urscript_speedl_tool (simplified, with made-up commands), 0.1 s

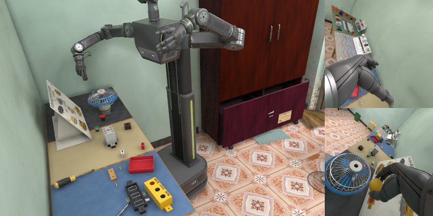R -587 641 1633, -1 100 1, 27 1 -96, 32, tips 13 16 105, 20 61 105, 5 62 105, -8 36 47, -18 35 43. L -41 276 1048, -97 22 5, -2 -34 94, 81, tips 13 10 103, 18 -89 104, 3 -89 105, -11 -90 102, -24 -88 86. Base. Camera 891, -5 49 87, 100 9 0

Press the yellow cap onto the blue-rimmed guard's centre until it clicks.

right: speedl(in_tool([0.135, 0.146, 0.090, -0.01, 0.00, -0.69]), a=5)
right: rq_move(201)
right: set_thumb([0.000, 0.000, 0.000])
right: set_index([0.000, 0.000, 0.000])
right: set_middle([0.000, 0.000, 0.000])
right: set_ring([0.000, 0.000, 0.000])
right: set_little([0.000, 0.000, 0.000])
left: speedl(in_tool([0.000, 0.000, 0.000, 0.00, 0.00, 0.00]), a=5)
left: rq_move(0)
left: set_thumb([0.000, 0.000, 0.000])
left: set_index([0.000, 0.000, 0.000])
left: set_middle([0.000, 0.000, 0.000])
left: set_ring([0.000, 0.000, 0.000])
left: set_little([0.000, 0.000, 0.000])
set_base([0.000, 0.000, 0.00])
